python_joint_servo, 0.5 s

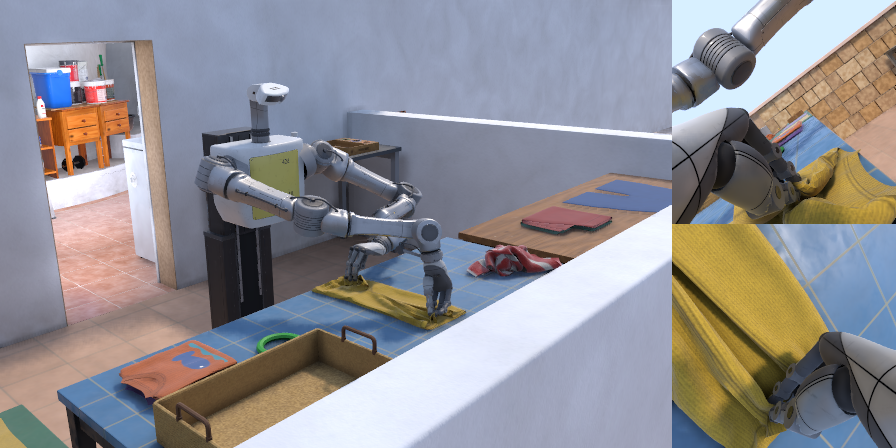R joints 79 6 -70 41 65 -73 -50, 800 -4 28, 34 -60 -73, 1 78 -63, 0, tips 18 45 134, 25 56 136, 6 51 135, -11 51 131. L joints 34 54 -53 126 108 -28 -51, 452 19 46, 0 -63 -78, 0 78 -63, 0, tips 17 -40 135, 25 -52 135, 6 -53 137, -11 -52 132. Torso joints 672. Base. Camera 1850 -1432 810, -68 68 -28, 71 70 -3
right.servo_j([1.377, 0.102, -1.230, 0.720, 1.127, -1.267, -0.867])
right.gripper.move(0.000)
right.move_thumb(0.018, 0.045, 0.134)
right.move_index(0.025, 0.056, 0.136)
right.move_middle(0.006, 0.051, 0.135)
right.move_ring(-0.011, 0.051, 0.131)
left.servo_j([0.594, 0.949, -0.922, 2.197, 1.889, -0.485, -0.896])
left.gripper.move(0.000)
left.move_thumb(0.017, -0.040, 0.135)
left.move_index(0.025, -0.052, 0.135)
left.move_middle(0.006, -0.053, 0.137)
left.move_ring(-0.011, -0.052, 0.132)
torso.move(0.672)
base.move(0.000, 0.000, 0.000)

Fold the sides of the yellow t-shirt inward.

right.servo_j([1.383, 0.076, -1.243, 0.676, 1.128, -1.266, -0.881])
right.move_thumb(0.023, 0.082, 0.114)
right.move_index(0.019, 0.033, 0.124)
right.move_middle(0.005, 0.040, 0.129)
right.move_ring(-0.011, 0.052, 0.131)
left.servo_j([0.571, 0.937, -0.906, 2.173, 1.945, -0.495, -0.968])
left.move_thumb(0.022, -0.080, 0.115)
left.move_index(0.019, -0.031, 0.125)
left.move_middle(0.005, -0.039, 0.129)
left.move_ring(-0.011, -0.052, 0.131)
